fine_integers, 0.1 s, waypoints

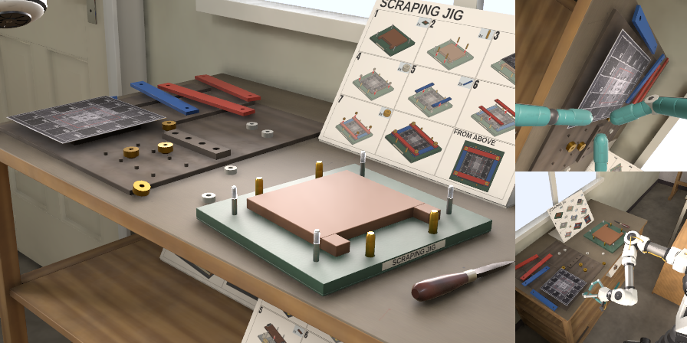R 584 -74 105, 78 -24 -58, 55 -17 82, 21, tips 0 -17 167, 15 9 167, -15 8 167. Base. Camera -371 -1219 508, 79 49 -36, 53 -85 0
58354,-7438,10523,18310,13563,7055,2119,0,-1680,16712,1465,864,16705,-1498,841,16731,0,0,0

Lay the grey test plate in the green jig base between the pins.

58399,-7533,10552,18268,13605,7065,1781,0,-1080,17212,1480,874,16716,-1512,853,16742,-75,43,6
